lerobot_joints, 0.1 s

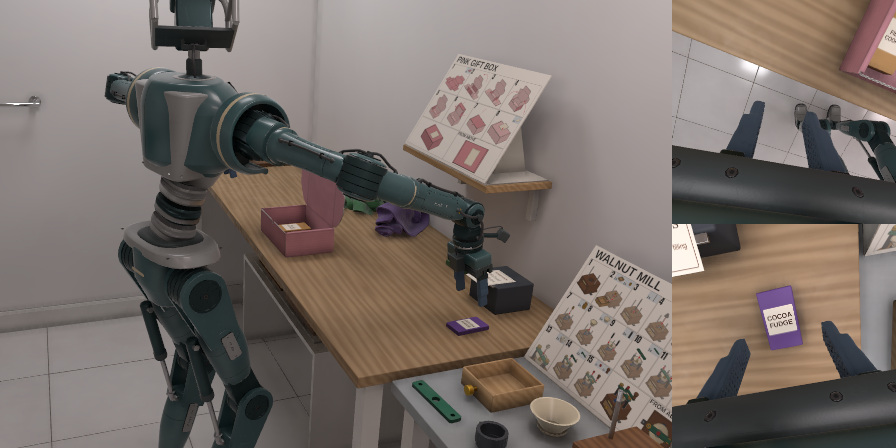R joints 47 85 -68 78 90 -57 8, 405 -603 901, 21 -4 -98, -26 -96 -1, 75. L joints 55 86 -67 131 75 -74 36, 345 330 971, 17 -5 -98, -18 -98 2, 40. Torso joints 460. Base. Camera -835 -1482 1586, 63 70 -34, 75 -66 6
{"right_j1.pos": 47.5, "right_j2.pos": 85.3, "right_j3.pos": -68.4, "right_j4.pos": 78.4, "right_j5.pos": 90.1, "right_j6.pos": -56.8, "right_j7.pos": 8.1, "right_grip.pos": 68, "left_j1.pos": 55.0, "left_j2.pos": 85.8, "left_j3.pos": -67.1, "left_j4.pos": 131.0, "left_j5.pos": 75.3, "left_j6.pos": -73.9, "left_j7.pos": 36.2, "left_grip.pos": 37, "t1.pos": 460.1, "forward.pos": 0.0, "left.pos": 0.0, "turn_left.pos": 0.0}

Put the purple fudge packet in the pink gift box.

{"right_j1.pos": 46.2, "right_j2.pos": 83.4, "right_j3.pos": -69.0, "right_j4.pos": 76.6, "right_j5.pos": 89.6, "right_j6.pos": -54.8, "right_j7.pos": 8.2, "right_grip.pos": 68, "left_j1.pos": 55.0, "left_j2.pos": 85.7, "left_j3.pos": -67.1, "left_j4.pos": 130.9, "left_j5.pos": 75.3, "left_j6.pos": -74.0, "left_j7.pos": 36.3, "left_grip.pos": 37, "t1.pos": 460.0, "forward.pos": 0.0, "left.pos": 0.0, "turn_left.pos": 0.0}
